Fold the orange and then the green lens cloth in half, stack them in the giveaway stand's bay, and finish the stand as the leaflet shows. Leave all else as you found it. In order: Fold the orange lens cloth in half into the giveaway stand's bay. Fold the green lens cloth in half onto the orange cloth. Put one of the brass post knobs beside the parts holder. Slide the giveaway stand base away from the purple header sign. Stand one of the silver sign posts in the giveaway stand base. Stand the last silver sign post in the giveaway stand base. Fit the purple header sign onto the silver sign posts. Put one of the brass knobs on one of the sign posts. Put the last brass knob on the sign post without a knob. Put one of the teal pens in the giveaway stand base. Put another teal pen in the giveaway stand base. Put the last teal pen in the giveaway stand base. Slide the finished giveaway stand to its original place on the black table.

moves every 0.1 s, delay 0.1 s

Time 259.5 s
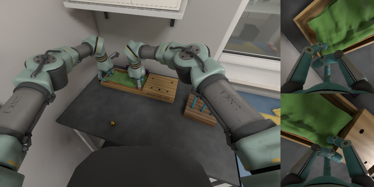C547 R498627390508597522594500466029t500529603i507503646m473516646e538550324 L454627406508597522594500466035t500472602i507496647m464480646e432557324 E499547

Rm494504500
Rm497502500
hold
hold
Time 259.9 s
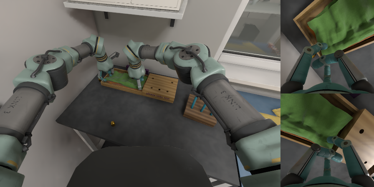C547 R498627390508597522594500466035t500529603i507503646m465520647e538550324 L454627406508597522594500466035t500472603i507496647m464480646e432557324 E499547

hold
hold
R501496495 L500495495
R500492493499500500500 L499491492499500501500
R498485488497500501500 L497485487497500502500
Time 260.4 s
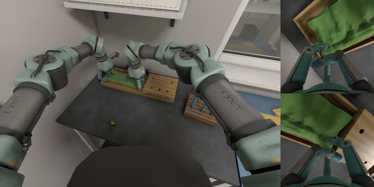C547 R498627390508597522594500466036t500529603i507503646m465521647e538550324 L454627406508597522594500466035t500472602i507496647m464480646e432557324 E499547

R495480482494500502500 L495480481494499502500
R493478474491500503500 L492478473491499503500
R490478466489500504500 L490477466489500504500
R487482457487499505500 L487479459487500505500
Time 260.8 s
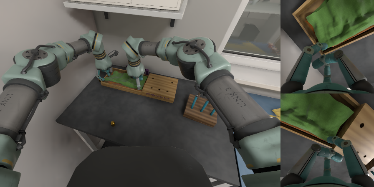C547 R496621385506598517594500466035t500529603i507503646m465521647e540546324 L452622401506598517594500467035t500472603i507496647m464480646e428552323 E499547

R483485451487499505500 L486480458487500505500
R480492447489497504500 L487480464489500504500
R477496447492497502500 L489479473492500502500
R476501447496495501500 L492477483
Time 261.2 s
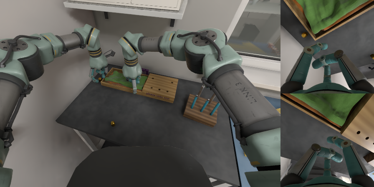C547 R491617371501600504594500467036t500529603i507503646m465521647e543541325 L447615388501600504594501467035t500472602i507496647m464480646e420544321 E499547

R475504448498495500500 L493476489
R474506449499494500500 L494476493
R474506450499494500500 L494476494
R474506449500494500500 L494475495
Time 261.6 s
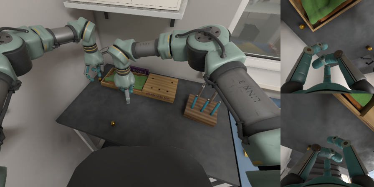C547 R482618354500600500596500473035t500529603i507503646m465521647e543539324 L445608384500600500594500466035t500472603i507496647m464480646e416539320 E499547

R474505450500494501500 L495475495
R475505451500494501500 L495476495
R477505454500495500500 L496478495
R481504462500496500500 L496482495
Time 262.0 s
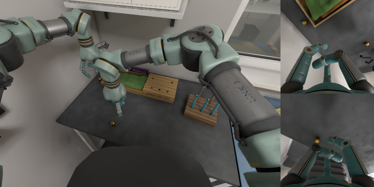C547 R473620338500600500598500479036t500529603i507503646m465521647e538539324 L443601383500600500594500466035t500472603i507496647m464480646e415534318 E499547

R486503472500497500500 L498486496
R492501483 L499491497
hold
hold
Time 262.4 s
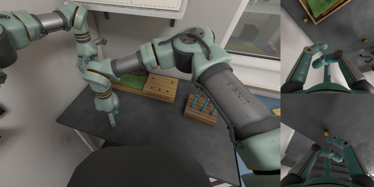C547 R467622328500600500599500483036t500529603i507503646m465521647e534539323 L441596382500600500594500466035t500472602i507496647m464480646e414532317 E499547

hold
hold
hold
hold
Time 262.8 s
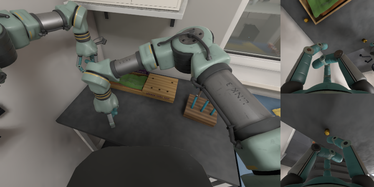C547 R467622327500600500599500483036t500529603i507503646m465521647e533539323 L441596382500600500594500466035t500472603i507496647m464480646e414531317 E499547

hold
R501499500 L501499500
hold
hold
hold
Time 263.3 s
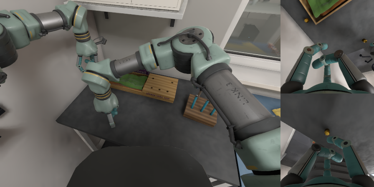C547 R467622328500600500599500483036t500529603i507503646m465521647e533539323 L441596383500600500594500466035t500472602i507496647m464480646e414531317 E499547

hold
hold
hold
R501500499t500471534i513508501m516491500
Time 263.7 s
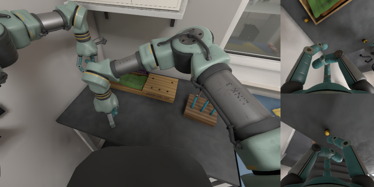C547 R467622328500600500599500483036t500529603i507503646m465521647e533539323 L441596383500600500594500466035t500472602i507496647m464480646e414531317 E499547

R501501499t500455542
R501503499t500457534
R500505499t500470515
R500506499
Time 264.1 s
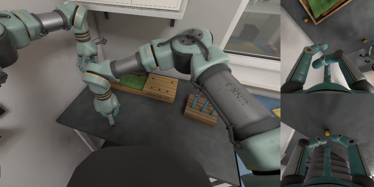C547 R467623328500600500599500483023t500487643i519511647m479512647e533540323 L441596383500600500594500466035t500472603i507496647m464480646e414531317 E499547

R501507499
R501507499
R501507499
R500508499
